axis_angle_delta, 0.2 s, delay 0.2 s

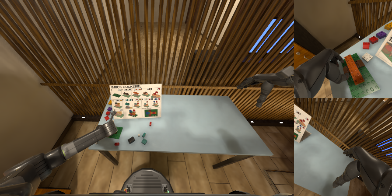R 395 -470 444, 0 0 -100, 100 0 0, 96, tips 15 -12 123, 21 106 124, 4 106 125, -13 107 122, -28 104 102. L 399 302 65, 21 -3 -98, -16 -99 -1, 26, tips 14 -19 124, 15 -75 126, 7 -44 71, -10 -40 62, -22 -40 57. Base. Head 0 46. Camera 71 -1 759, 70 0 -72, 0 -100 0

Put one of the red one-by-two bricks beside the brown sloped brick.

right position: 0.0 0.0 0.0
left position: 1.7 -6.9 4.2; rotation: 0.04 0.13 -0.99 18.8; gripper: 2.6; thumb: 0.0 0.0 0.0; index: 0.0 0.0 0.0; middle: 0.0 0.1 0.3; ring: 0.0 0.0 0.3; little: 0.1 0.0 0.2
base: 0.0 0.0 0.0
head: -0.1 0.0
